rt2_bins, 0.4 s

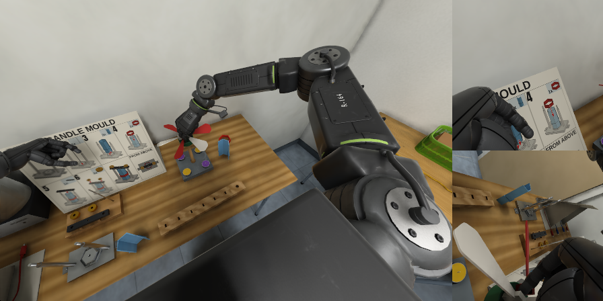R 530 -83 221, 32 14 -94, -43 90 -1, 5, tips 13 27 105, 13 52 106, 5 37 62, -9 34 56, -18 33 50. L 536 243 293, -6 -57 -82, -98 21 -7, 16, tips 13 -19 105, 13 -60 106, 5 -36 62, -9 -33 56, -18 -33 50. Base. Head -27 54. Camera 119 -33 654, 52 -27 -81, -46 -89 0

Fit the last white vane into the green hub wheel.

0 128 128 128 128 127 131 255 128 133 127 129 123 128 128 128 128 128 128 128 128 128 128 128 128 128 128 128 128 204 128 128 128 128 128 128 128 128 128 128 128 128 128 128 128 128 128 128 128 128
